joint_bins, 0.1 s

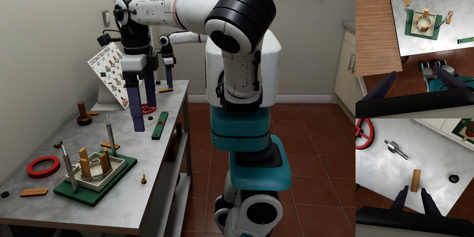R joints 72 80 -78 67 90 -84 -32, 404 -633 39, 0 0 -100, 32 -95 0, 45. L joints 0 132 31 123 140 -87 44, 295 265 304, 0 0 -100, 0 -100 0, 128. Torso joints 384. Base. Camera 91 927 641, 16 -87 -46, -99 -14 -7

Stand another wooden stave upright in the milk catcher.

125 128 127 128 129 132 128 89 128 128 128 128 128 128 128 255 128 128 128 128
